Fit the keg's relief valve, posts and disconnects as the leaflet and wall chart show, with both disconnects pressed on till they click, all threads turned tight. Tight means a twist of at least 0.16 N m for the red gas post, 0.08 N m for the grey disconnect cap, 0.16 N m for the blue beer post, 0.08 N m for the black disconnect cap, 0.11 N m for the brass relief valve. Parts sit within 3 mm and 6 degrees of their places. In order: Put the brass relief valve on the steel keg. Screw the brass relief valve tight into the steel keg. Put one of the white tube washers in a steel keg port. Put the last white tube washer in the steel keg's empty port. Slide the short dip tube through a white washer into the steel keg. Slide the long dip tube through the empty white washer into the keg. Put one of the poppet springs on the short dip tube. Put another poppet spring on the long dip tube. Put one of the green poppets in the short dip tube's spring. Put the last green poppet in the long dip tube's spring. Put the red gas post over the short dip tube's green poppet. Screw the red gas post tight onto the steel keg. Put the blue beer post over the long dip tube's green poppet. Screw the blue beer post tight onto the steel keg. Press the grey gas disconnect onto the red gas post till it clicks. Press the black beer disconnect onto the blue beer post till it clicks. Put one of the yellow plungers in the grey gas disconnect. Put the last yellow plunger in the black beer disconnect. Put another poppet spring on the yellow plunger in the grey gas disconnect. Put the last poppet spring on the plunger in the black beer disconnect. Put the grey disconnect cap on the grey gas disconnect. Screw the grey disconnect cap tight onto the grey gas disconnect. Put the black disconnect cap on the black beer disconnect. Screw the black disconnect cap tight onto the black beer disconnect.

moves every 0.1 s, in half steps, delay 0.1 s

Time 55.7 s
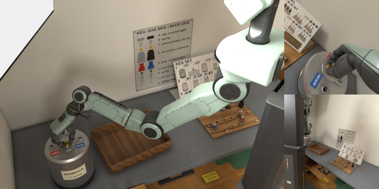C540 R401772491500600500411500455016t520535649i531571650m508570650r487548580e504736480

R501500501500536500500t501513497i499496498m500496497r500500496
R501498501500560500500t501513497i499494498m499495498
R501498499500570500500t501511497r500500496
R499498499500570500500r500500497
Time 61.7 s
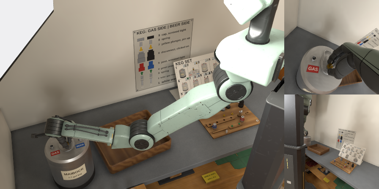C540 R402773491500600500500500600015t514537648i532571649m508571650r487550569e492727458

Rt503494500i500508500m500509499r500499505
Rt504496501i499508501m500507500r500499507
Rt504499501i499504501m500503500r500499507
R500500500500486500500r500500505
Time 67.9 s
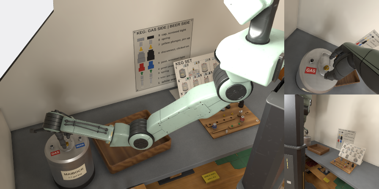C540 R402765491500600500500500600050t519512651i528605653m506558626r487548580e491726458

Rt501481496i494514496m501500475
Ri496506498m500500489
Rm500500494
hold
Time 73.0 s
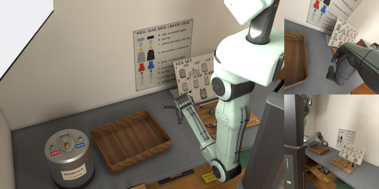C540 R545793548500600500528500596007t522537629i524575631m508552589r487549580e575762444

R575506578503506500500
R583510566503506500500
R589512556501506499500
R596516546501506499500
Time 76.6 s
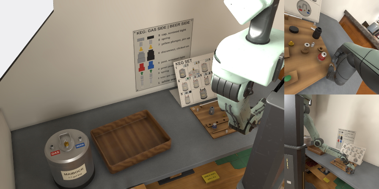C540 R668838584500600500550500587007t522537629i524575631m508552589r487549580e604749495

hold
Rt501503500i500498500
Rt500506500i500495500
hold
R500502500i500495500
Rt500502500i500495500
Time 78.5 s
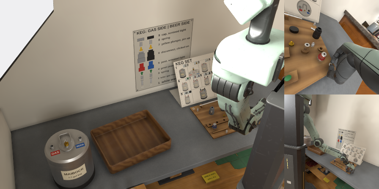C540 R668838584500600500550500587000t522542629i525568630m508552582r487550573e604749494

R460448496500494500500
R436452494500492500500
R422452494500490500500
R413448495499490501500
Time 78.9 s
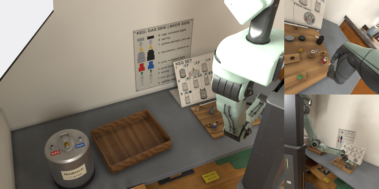C540 R657826583501600501546499589000t522542629i525568631m508552582r487550573e593756485

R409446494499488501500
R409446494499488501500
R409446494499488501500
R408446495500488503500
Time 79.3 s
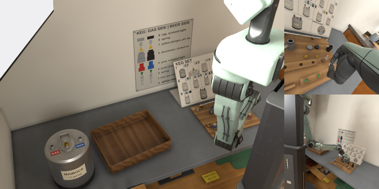C540 R639815581501600500539499592000t522542629i525568631m508552582r487550573e585759479

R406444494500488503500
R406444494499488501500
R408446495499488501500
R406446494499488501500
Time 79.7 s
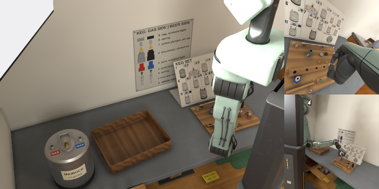C540 R619802580501600501531499595000t522542629i525568631m508552582r487550573e578762472

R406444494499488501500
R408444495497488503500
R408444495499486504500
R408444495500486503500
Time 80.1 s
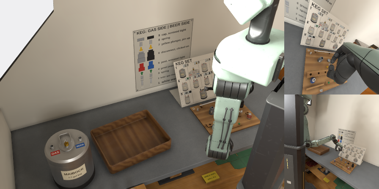C540 R598790578501600501523499597000t522542629i525568631m508552582r487550573e574762469

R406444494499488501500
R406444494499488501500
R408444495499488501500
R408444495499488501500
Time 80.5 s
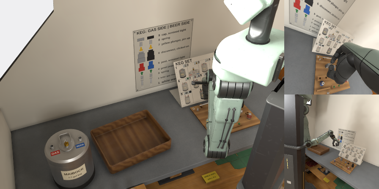C540 R577778576501600501513499599000t522542629i525568631m508552582r487550573e571762471

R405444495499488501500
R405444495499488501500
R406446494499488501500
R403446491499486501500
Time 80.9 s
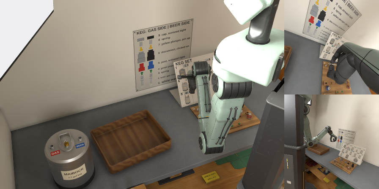C540 R557765575501600501505499600000t522542629i525568631m508552582r487550573e567761477

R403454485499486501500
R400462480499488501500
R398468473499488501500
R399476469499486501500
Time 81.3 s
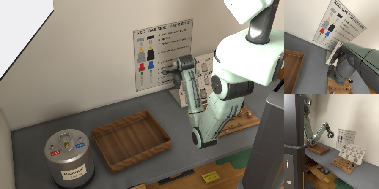C540 R535755572501600501495499600000t522542629i525568631m508552582r487550573e560759484

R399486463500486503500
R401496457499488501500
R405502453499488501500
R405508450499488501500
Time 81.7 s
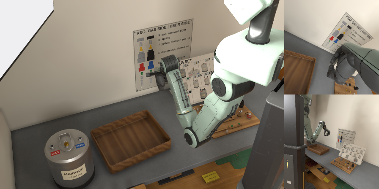C540 R510752562501600501484500599000t522542629i525568631m508552582r487550573e550758483

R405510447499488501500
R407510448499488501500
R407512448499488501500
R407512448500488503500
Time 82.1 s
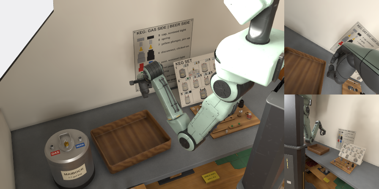C540 R489754550501600500476500597000t522542629i525568631m508552582r487550573e544757479

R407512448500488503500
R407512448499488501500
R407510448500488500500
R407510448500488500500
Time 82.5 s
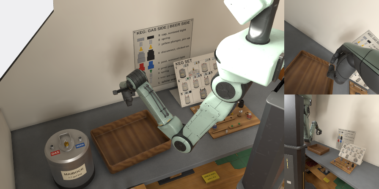C540 R468757538501600500467500594000t522542629i525568631m508552582r487550573e536755476

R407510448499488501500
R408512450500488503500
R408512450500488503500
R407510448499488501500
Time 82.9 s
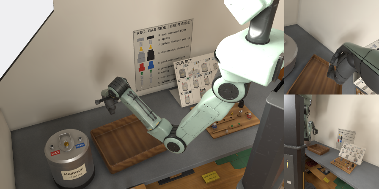C540 R450759528501600501460500592000t522542629i525568631m508552582r487550573e529753474

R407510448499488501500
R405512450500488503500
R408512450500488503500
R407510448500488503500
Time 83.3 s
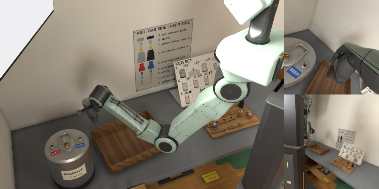C540 R428762516501600501451500587000t522542629i525568631m508552582r487550573e518748471

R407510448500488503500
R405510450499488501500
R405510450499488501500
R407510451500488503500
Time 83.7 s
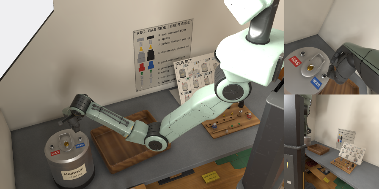C540 R405764503502600500443501582000t522542629i525568631m508552582r487550573e502737467

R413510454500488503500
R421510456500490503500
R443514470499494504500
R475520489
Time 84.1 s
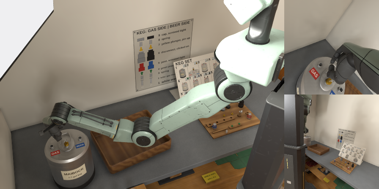C540 R388767493502600501437501578000t522542629i525568631m508552582r487550573e493728464

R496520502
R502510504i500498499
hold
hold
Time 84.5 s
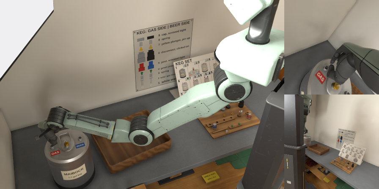C540 R384770492500600500436500577000t522542629i525568631m508552582r487550573e492726463

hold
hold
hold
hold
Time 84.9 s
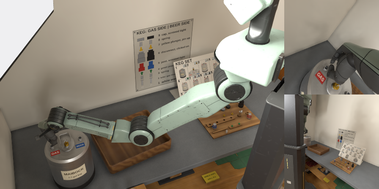C540 R384770492500600500436500577000t522542629i525568630m508552582r487550573e492727463

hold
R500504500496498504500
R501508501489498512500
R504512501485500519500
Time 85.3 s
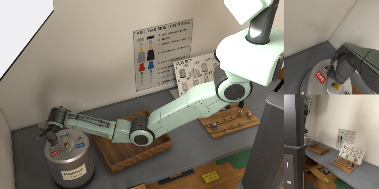C540 R384771492499600499436500576000t522542629i525568630m508552582r487550573e493727464

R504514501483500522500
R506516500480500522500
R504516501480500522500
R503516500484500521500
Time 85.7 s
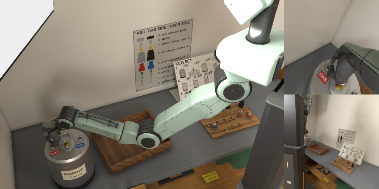C540 R385774491481597484436500576000t522542629i525568630m508552582r487550573e503737467

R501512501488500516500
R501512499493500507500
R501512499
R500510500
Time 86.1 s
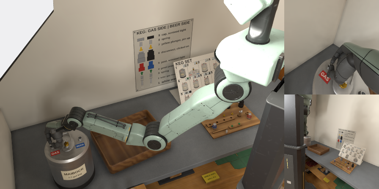C540 R384777491473593477435500576000t522542629i525568630m508552582r487550573e506740468

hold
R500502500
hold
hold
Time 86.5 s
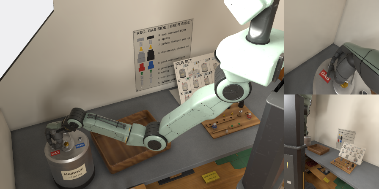C540 R384777491473593477436500576000t523542628i525568631m508552582r487550573e506740468

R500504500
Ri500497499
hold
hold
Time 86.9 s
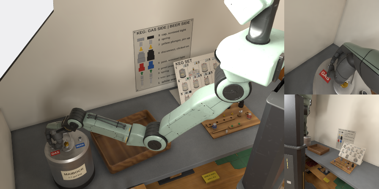C540 R385778491473593477436500576000t523543628i524569631m508552582r487550573e506740468

Rt499502499
hold
hold
hold
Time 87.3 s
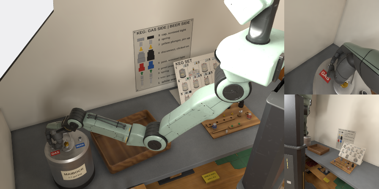C540 R384778491473593477436500576000t522542628i524568631m508552582r487550573e506740468

R500504503
R502504504
R503504503
hold
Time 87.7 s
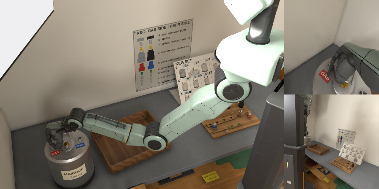C540 R385778491473593477435500576000t522542628i524568631m508552582r487550573e506740468

R503504503
hold
Rt500502500
Rt500501500i500499500
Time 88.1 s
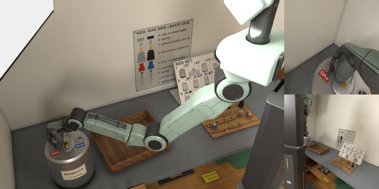C540 R385778491473593477435500576000t522542628i524568631m508552582r487550573e507740468

Rt500499500i500501500
hold
Rt500498500i500502500
Rt500498500
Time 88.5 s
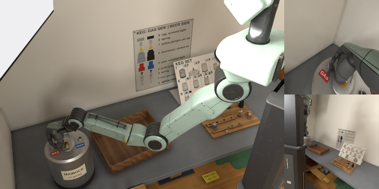C540 R385778492473593477435500576000t522542628i525568630m508552582r487550573e507741468

Rt500496500i499504500
Rt500494500i499506500
hold
Rt500499501m500500503r500499503
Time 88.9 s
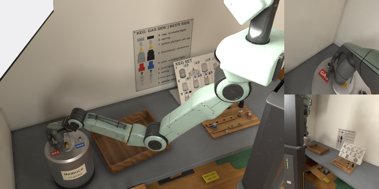C540 R385778491473594477436500576007t522537628i524574630m508552582r487550573e507741468

Rm500500506r500499505
Rm500500506r500499505
Rm500500503r500500504
Rm500500502
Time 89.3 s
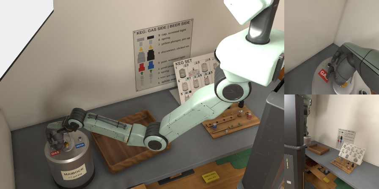C540 R385778491473593477436500576008t522537629i524575630m508552587r487549577e507741468

hold
R500496503
R501482517500502500500
R503468535499504499500m500500501
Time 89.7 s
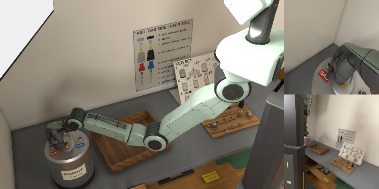C540 R385776493472593478436500577008t522537629i524576630m508552589r487549579e506740468

R508470566500506497500
R509480594501510496500
R509484607501510496500
R510484609501510496500
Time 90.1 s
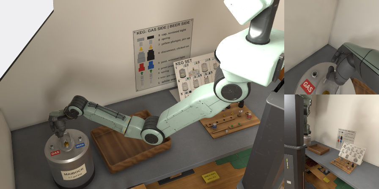C540 R387771512474594479441501581008t522537629i524576630m508552589r487549579e504736477

R510484606501510496500
R513484606501512496500
R520484604503512497500
R527486602503512497500
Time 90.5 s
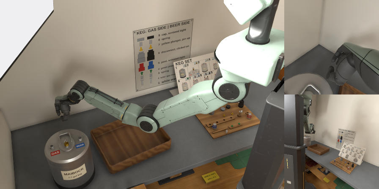C540 R389768533475595481447503585008t522537629i524576630m508552589r487549579e501731485

R535488602501512496500
R545490597501510496500
R554492592503510494500
R563494586503512494500
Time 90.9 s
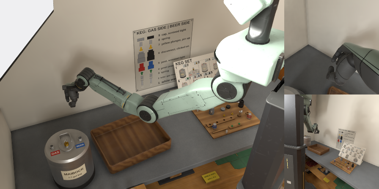C540 R400766558477596485455504589008t522537629i524576630m508552589r487549579e503726497

R571494580503512497500
R578498575501512496500
R582500571501510496500
R582498568501510496500
